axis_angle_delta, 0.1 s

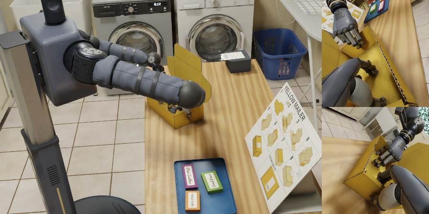R 499 -115 43, 24 11 -97, 2 99 11, 7, tips 13 33 124, 22 55 123, 6 55 123, -11 44 57, -22 41 52. L 492 53 17, 0 -1 -100, -7 100 -1, 59, tips 15 -10 124, 24 -83 125, 7 -85 125, -10 -40 65, -21 -39 59. Base. Camera -312 -1394 1084, 40 74 -55, 86 -51 -7

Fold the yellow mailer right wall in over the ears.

right position: 0.0 -0.3 -0.4; rotation: 0.87 0.47 -0.16 3.1; gripper: 0.0; thumb: 0.6 3.8 -1.9; index: -0.1 -0.9 -0.4; middle: -0.1 -1.1 -0.7; ring: 0.0 -0.2 0.0; little: 0.1 0.0 0.0
left position: -0.1 0.4 -1.6; rotation: -0.53 0.84 0.00 0.7; gripper: 5.8; thumb: 0.0 -0.1 0.1; index: -0.1 0.1 0.0; middle: 0.0 0.1 0.1; ring: 0.0 0.0 -0.1; little: 0.0 0.0 0.0
base: 0.0 0.0 0.0
